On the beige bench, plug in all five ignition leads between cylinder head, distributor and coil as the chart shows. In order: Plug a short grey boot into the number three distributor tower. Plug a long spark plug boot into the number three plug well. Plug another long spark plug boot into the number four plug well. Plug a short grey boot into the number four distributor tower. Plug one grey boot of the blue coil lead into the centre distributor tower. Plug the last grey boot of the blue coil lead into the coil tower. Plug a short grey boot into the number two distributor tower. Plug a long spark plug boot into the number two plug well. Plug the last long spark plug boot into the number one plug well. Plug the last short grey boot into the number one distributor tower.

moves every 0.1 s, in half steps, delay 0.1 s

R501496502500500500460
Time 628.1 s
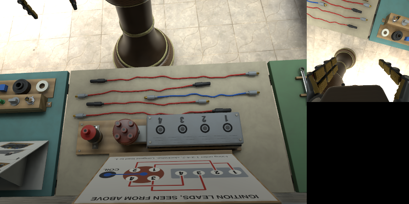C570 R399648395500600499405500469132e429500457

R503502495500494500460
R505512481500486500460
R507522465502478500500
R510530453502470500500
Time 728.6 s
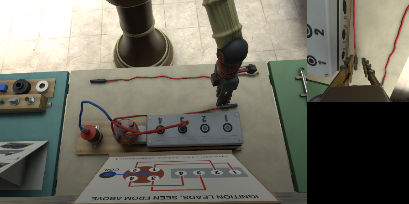C570 R554701325509599487486514598027e505573410

R510518494
hold
hold
hold
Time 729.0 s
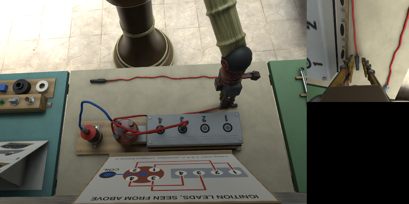C570 R556704324510599487487514598027e505577410

hold
hold
hold
R496494501
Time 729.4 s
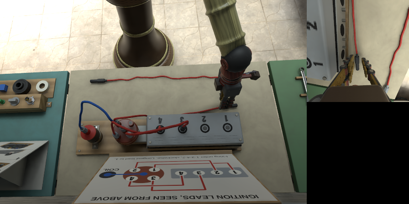C570 R556704323510599487487514598027e505577410

hold
R495496503
hold
hold
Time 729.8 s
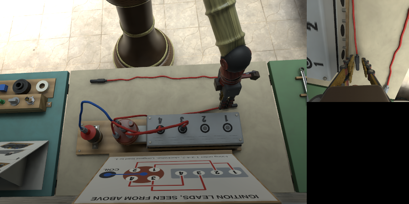C570 R555704324510599487487514598027e505577410

R500504498500502500500
R503514497
R503526497
R501530496
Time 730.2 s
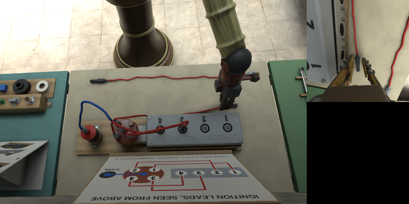C570 R556708322510599488488514598027e506582409

R500524498
R500514500
R498504501
hold
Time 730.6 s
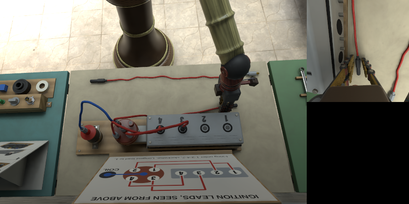C570 R557712322510599488488513598027e506587409

hold
R498496501500500500473
hold
hold
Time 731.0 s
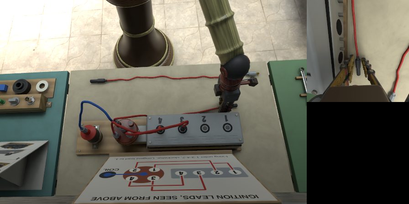C570 R557712322510599488488514598027e506587409

hold
hold
hold
R497494503
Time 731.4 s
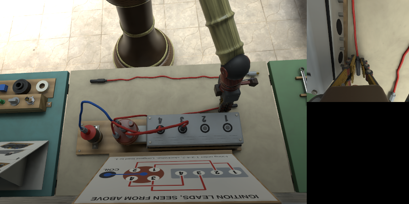C570 R557712322510599488488514598018e506587409

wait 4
Re502510490
Re504508491
hold
hold
hold
R495488505
R493470513498498500500
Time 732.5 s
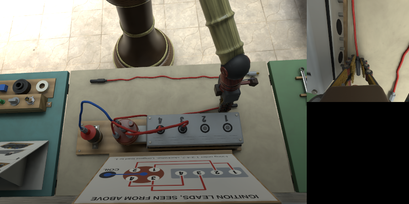C570 R557712322510599488488514598017e506586409

R491458518496490499500
R487458526492480500500
R485464529489472501500
R485466529487468503500
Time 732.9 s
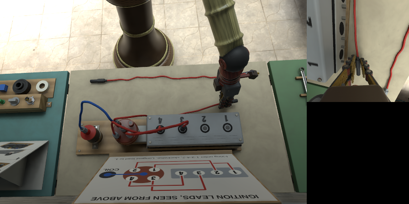C570 R555705326512598484478519596017e505571411

R483466527485468502500
R483466527483468502500
R481464528484468504500
R481464528484468504500
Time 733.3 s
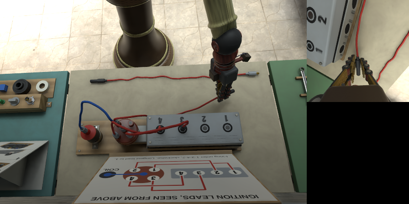C570 R552698331515596475455529584017e503558416

R482464524483468504500
R481464520483470504500
R479462517482470506500
R478460513480470505500
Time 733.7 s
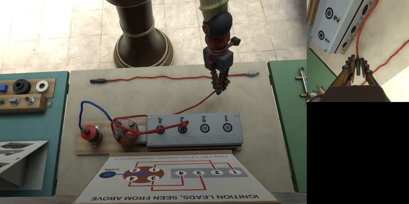C570 R548691336519592466436538567017e500547421

R481462512481474503500
R485468509485480502500
R485474502486484505500
R484476500488486505500
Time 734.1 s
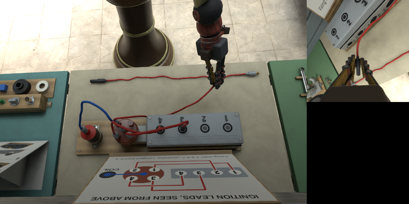C570 R545684338523588458424544549017e497540424

R482468500483486504500
R479454495474484504500
R474446489468484504500
R472448481465486508500
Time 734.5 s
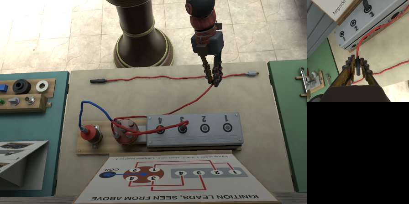C570 R541677337527581448418548532017e492535429

R474456471465488508500
R476462463465492510500
R480468458466492512500
R482472458465494516500
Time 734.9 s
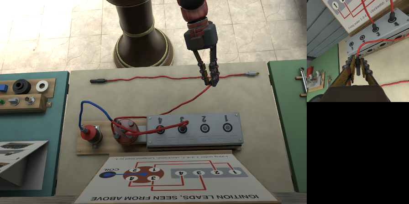C570 R536668330527567431413548513017e491534429

R484478457465496516500
R486484455467498518500
R489490454466498520500
R491496454468498521500
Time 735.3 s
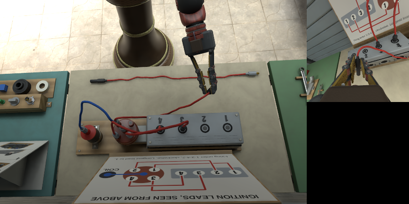C570 R533665320521552417408538500017e493541426

R492500457468500521500
R494502459468502523500
R495506462469504523500
R497508462469504523500
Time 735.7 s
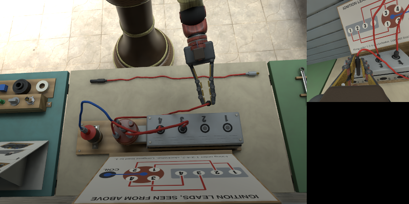C570 R532667310514535407403522494017e497553421

R499508463469504523500
R499510465472506522500
R498514467475508517500
R498516468479506511500
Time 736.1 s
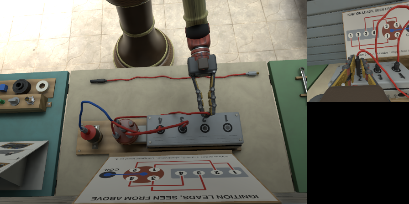C570 R531669303506519402400506495017e501565418

R499512477486504507500
hold
hold
R499494504500498500500
